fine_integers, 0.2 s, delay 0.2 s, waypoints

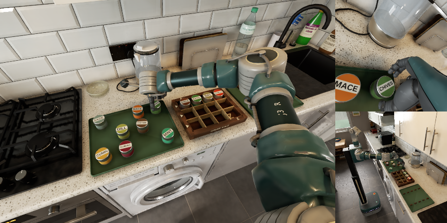R 635 -152 980, -1 0 -100, 88 -48 -1, 64, tips 15 7 125, 24 86 126, 6 86 125, -10 40 66, -21 39 59. Base. Head -20 49. Camera 128 -31 1505, 62 -23 -75, -34 -94 0
63458,-15150,98009,-26963,-15965,90,6358,1528,735,12456,2384,8613,12577,641,8574,12526,-966,3990,6619,-2137,3880,5929,0,0,0,-3503,8485

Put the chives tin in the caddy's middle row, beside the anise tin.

63563,-15191,96612,-26985,-15965,82,4927,1535,1466,12457,2383,7907,12577,639,7731,12529,-968,3989,6627,-2103,3876,5922,-47,0,-4,-3500,8484
